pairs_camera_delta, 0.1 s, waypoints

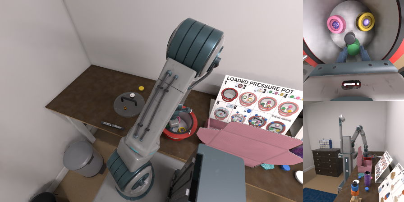R 105 150 786, 0 62 78, 28 75 -60, 38. Base. Head -68 50. Camera 767, -1 -63 -78

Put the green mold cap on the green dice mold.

position x=-1 y=+0 z=+0 rotation rx=+0.3 ry=+0.5 rz=-0.3 grip=+16 | base forward=+0 left=+0 turn_left=+0.0 | head pan=+0.2 tilt=+0.0
